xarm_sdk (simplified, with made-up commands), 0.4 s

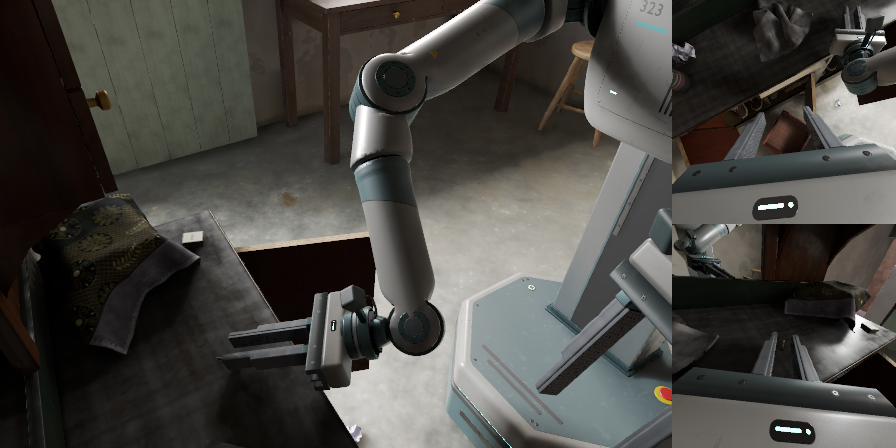R 809 -87 709, 80 -54 -27, -56 -83 0, 26. L 597 261 865, 40 -14 -91, -34 -94 0, 70. Camera 894 341 1268, -39 -68 -62, -86 50 0
right.set_servo_cartesian([809.2, -87.3, 709.4, 179.3, -74.2, -33.2])
right.set_gripper_position(170)
left.set_servo_cartesian([597.2, 260.9, 864.9, -179.7, -24.9, -20.2])
left.set_gripper_position(467)

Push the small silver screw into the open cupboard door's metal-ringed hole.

right.set_servo_cartesian([809.1, -86.4, 701.0, 180.2, -74.1, -37.1])
right.set_gripper_position(150)
left.set_servo_cartesian([597.3, 261.4, 864.6, -179.7, -24.9, -20.2])
